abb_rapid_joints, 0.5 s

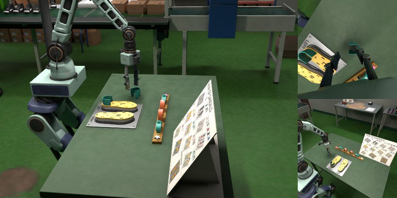R joints 2 15 6 126 -3 39 36, 401 21 910, 0 -1 -100, 50 87 -1, 61. Torso joints 328. Base. Camera 719 -1611 1616, -12 89 -43, 99 13 -3
MoveAbsJ [2.0,15.1,6.2,126.2,-3.1,39.1,36.3], vmax, fine, tool0;
g_MoveTo 61.0;
Set_torso [327.6];
Set_base [0.0,0.0,0.0];

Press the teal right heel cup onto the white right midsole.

MoveAbsJ [-6.4,17.9,-0.7,123.9,0.4,38.4,70.8], vmax, fine, tool0;
